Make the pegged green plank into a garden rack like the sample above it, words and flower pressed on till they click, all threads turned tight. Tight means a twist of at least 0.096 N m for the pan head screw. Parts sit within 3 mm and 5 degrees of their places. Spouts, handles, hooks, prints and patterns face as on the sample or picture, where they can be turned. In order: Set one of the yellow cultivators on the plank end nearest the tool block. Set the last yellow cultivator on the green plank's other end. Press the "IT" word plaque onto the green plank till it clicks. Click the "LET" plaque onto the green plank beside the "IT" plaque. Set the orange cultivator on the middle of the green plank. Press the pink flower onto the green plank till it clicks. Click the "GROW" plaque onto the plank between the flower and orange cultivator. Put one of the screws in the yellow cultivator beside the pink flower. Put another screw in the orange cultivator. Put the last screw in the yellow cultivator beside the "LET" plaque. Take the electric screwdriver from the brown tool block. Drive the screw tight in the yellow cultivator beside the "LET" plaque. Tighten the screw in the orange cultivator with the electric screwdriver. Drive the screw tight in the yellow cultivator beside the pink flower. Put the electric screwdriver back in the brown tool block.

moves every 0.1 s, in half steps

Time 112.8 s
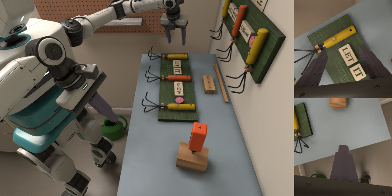C545 R471613343539592504453524415000e408563273 L536631490520595525589493454080e457588504

R566550568512508493500 L505452406492528492500
R565554565514508495500 L505456404492528490500
R562556562514510495500 L502462401492528490500
R560558560514510494500 L503466397492528492500
R560562560514508494500 L503468397494528492500
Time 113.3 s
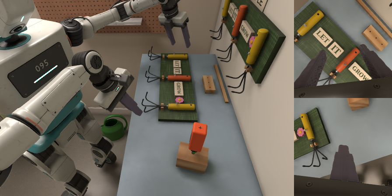C545 R488629361543589512447536423000e423572285 L537619462534593511572482433080e462588500

R561564558514508494500 L504472395494528492500
R557566557514510494500 L504474395496528493500e536500466
R555568556514510494500 L501476397496528493500
R556570555514508494500 L499478396497528495500
R554572552516508494500 L500482394499528498500
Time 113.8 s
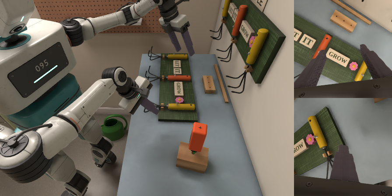C545 R503648377548585519442548434000e432585298 L538613433541591498550476417080e473589490

R551570549517508492500 L502484395499526498500
R546566546514506494500 L500486394501526498500
R534552534512506495500 L497486396500526500500e535480439
R523538521507504496500 L497488396502526501500e531474438
R512526509505502497500e502514509 L497488396504526501500e530476427
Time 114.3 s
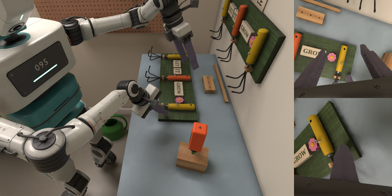C545 R513662387553581525441556442000e435597308 L538609404540591490527478406080e484586472

R504522501e499514502 L497490396506526502500e526470426
R501516498 L499490396506526502500e521466425
R499516498 L497492398506524502500e516474417
L497494398508524500500
R501508498 L499494396510526501500
